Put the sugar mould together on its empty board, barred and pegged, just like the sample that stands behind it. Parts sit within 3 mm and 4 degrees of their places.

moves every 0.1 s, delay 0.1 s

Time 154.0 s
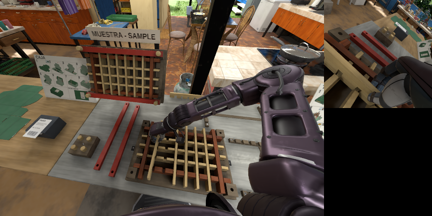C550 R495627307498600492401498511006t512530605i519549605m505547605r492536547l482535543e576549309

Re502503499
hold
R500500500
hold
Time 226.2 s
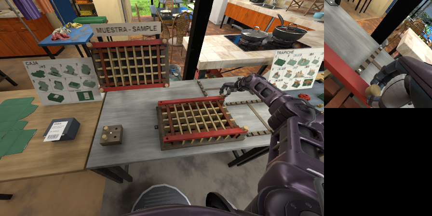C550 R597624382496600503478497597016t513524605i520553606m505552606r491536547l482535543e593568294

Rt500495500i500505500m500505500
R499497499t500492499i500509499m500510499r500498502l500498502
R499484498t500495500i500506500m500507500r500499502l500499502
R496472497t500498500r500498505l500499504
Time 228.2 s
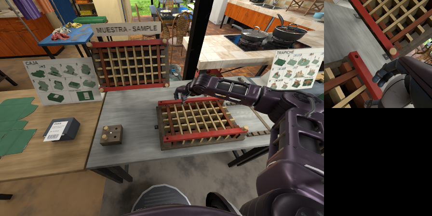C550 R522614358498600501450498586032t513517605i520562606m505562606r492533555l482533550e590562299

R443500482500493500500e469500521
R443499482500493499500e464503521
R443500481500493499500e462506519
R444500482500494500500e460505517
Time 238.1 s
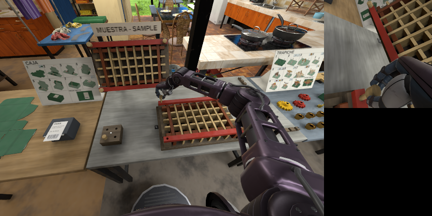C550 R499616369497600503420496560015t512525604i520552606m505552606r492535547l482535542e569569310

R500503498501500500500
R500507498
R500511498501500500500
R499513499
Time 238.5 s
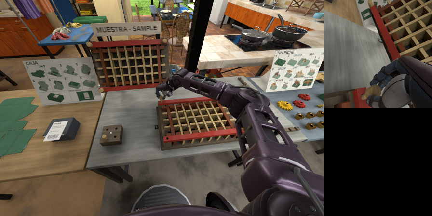C550 R500618369497600503420496560015t512525604i520552606m505552606r492535547l482535542e569569310

R499514499
R499513498
R499508498
hold
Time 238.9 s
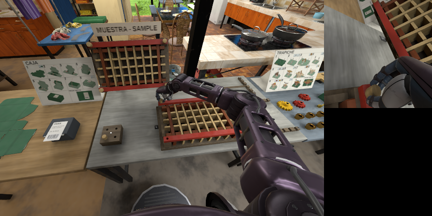C550 R500624369497600504420495560015t512525604i520552606m505552606r492535547l482535542e569573309

hold
Rt501507498i499495498m500496498r500501500
R499501499t501502499i500498499m500499499
Rt500499500i500501500m500501500r500499500
R499502499t500497500i500504500m500503500r500499500
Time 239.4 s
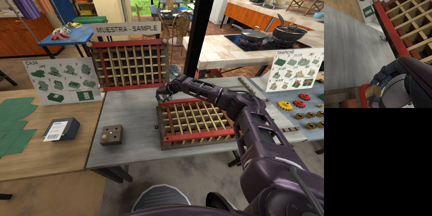C550 R499624369497600504420495560015t512524604i520552606m505552606r492536547l482535542e568573310

R500501499t500495500i500506500m500505500
R500497499t500492500i500510500m500510500r500500503l500499503
R499485499t501496500i500507500m500507500r500499503
R497474498r500499506l500498505
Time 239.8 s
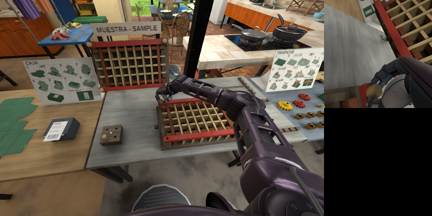C550 R500624369497600504420496560029t512518604i520560606m505560606r492535549l482535544e569572310

R486472490500496500500i500500499m500500499l500499502
R473476480500493499500e493487506
R462486472500490499500i500499500r500500503l501500503e487491507
R457495468500488499500
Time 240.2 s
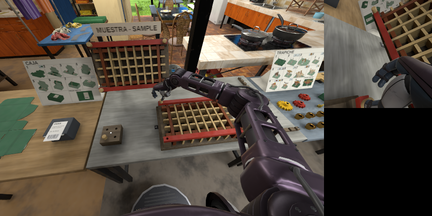C550 R494614365497600504417496556031t513517604i520561605m505561605r492534553l482533547e568568311

R454500466499487499500l500500501
R454501467499488499500l500500501
R454501466499488500500
R454501466499488500500
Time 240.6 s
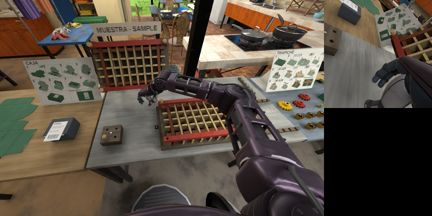C550 R474614350498600503408497539031t513517604i520561605m505561605r492534556l482533549e556569314

R454500466499488499500e467500505
R454500466500487499500e464499504
R454500466500487500500e463500502
R455501466499488500500
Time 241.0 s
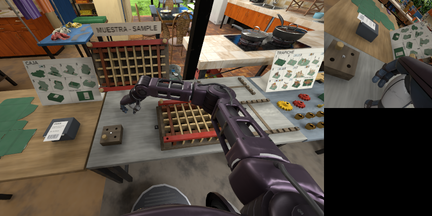C550 R455614336499600502402499522031t513517604i520561605m505561605r492534556l482533550e541569316

R454501466499488500500
R454501466500488499500
R457503468500487499500
R461508471500488500500
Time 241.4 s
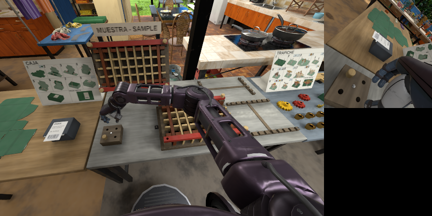C550 R437615323500600500400500504031t513517604i520561605m505561605r492534556l482533550e523570314

R472518479500492500500
R485528488
R495531495e493515493
R499529498e497513495
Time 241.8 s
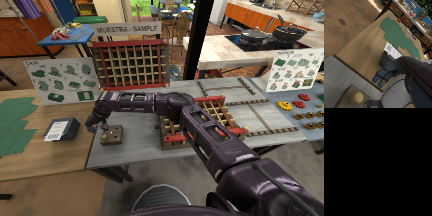C550 R427622316501600500400501494031t513517604i520561605m505561605r492534556l482533550e516574311

R500517499
hold
hold
hold
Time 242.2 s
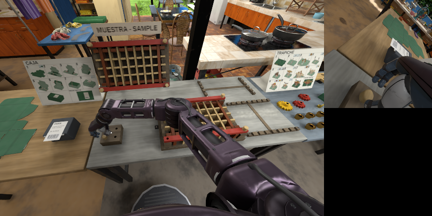C550 R427629315500600500400500495031t513517604i520561605m505561605r492534556l482533550e515578309

hold
hold
R500500500
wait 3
R501508500
R501516500
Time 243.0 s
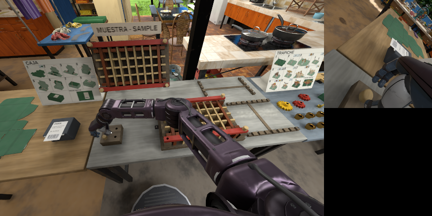C550 R427631316500600500400500495031t513517604i520561605m505561605r492534556l482533550e515578309

R501516500
R500511499
R500506499500500501500
hold
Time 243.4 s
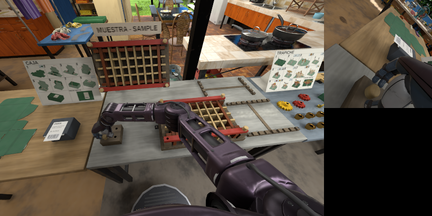C550 R427636316500600500400500495031t513517604i520561605m505561605r492534556l482533550e515581308

hold
hold
Rt500505500i500495500m501496500
hold
Ri500495500m500496500
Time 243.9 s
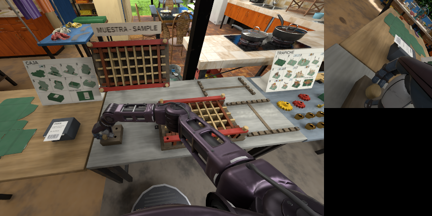C550 R427636316499600500400499495027t513519604i520559605m505559605r492534556l482533550e515582308

Rt500504500i500494500m500496500
Rt500503500i500495500m500496500
Rt500504500i500494500m500496500
Rt500504500i500499499m500496500
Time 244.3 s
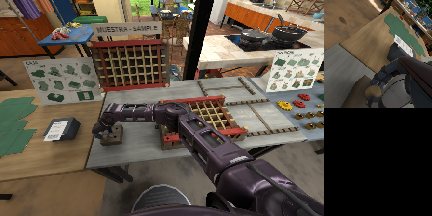C550 R427636316499600500400499495018t513524604i520553606m505555605r492534556l482533550e515582308

Rt499500500i499498499m499500500
Rt500504499i499496499m500498499r500500499
Rt501508498i499494499m500497499r500500497l500500498
R500493499t501506498i499495499m500498499
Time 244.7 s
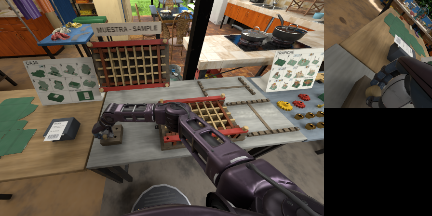C550 R427636316499600500400499495016t513524605i520552606m505554605r492534555l482533550e515582308

R500482499t501507498m500497499
R500471500i499495499r500500498l501500498
R500465499r500500498
R500457499r500500498l501500498
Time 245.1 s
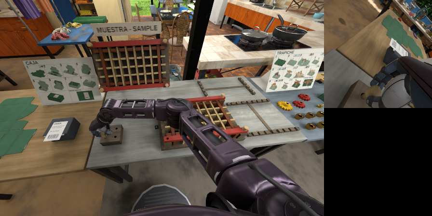C550 R427627316499600500400499495015t513524604i520552606m505553605r492534552l482533547e516578309

R500449499r499500498l500500498e501470509
R510449498e510469511
R527459497t501508498i499495498r500501498l500501499e527475513
R544474496i499494498m500496499l500501499
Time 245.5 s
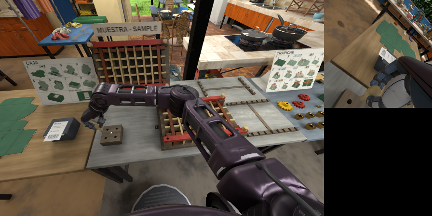C550 R430608316499600500400499495015t513524604i520551606m505553605r492534550l482533545e518567313

R554488495t501509498l500501499
R558497494r500501499l500501499
R559500494r499501499l500501499
R558501494
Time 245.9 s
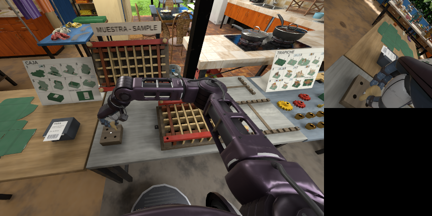C550 R452603314499600501400499495015t513524604i520551606m505553605r492535549l482535544e538564317

R558501494
R558501494r500501499l500500499
R558501494e556496482
R558501494
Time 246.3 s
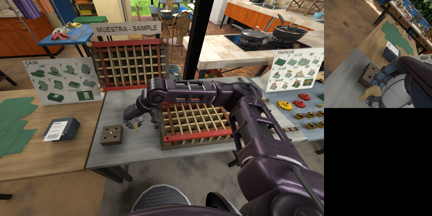C550 R479603312499600501400499495015t513524604i520551606m505553605r491536547l482535543e568564312

R558501494
R555504494
R550508495
R537515496
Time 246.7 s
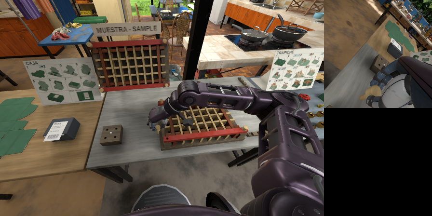C550 R501604310499600501400499495015t513524604i520551606m505553605r492536547l482535543e589564299

R521522497
R507520498
R501511500500500498500
hold
